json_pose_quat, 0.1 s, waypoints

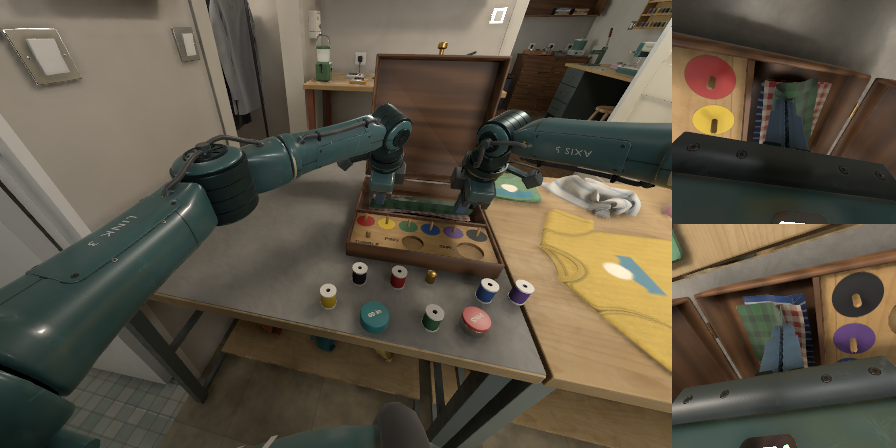R 657 -164 55, 36 0 -93, -93 1 -36, 2. L 659 22 54, 37 1 -93, 93 -1 37, 2. Base. Head 12 38. Camera 114 18 389, 77 16 -61, 21 -98 0
{"right": {"position": [0.657, -0.164, 0.055], "rotation": [0.132, -0.692, 0.698, -0.129], "gripper": 0.002}, "left": {"position": [0.659, 0.022, 0.054], "rotation": [0.128, 0.699, 0.691, 0.135], "gripper": 0.002}, "base": [0.000, 0.000, 0.000], "head": [0.208, 0.662]}

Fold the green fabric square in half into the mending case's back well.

{"right": {"position": [0.651, -0.165, 0.047], "rotation": [0.127, -0.693, 0.699, -0.120], "gripper": 0.001}, "left": {"position": [0.654, 0.023, 0.045], "rotation": [0.122, 0.700, 0.692, 0.130], "gripper": 0.001}, "base": [0.000, 0.001, 0.001], "head": [0.212, 0.661]}
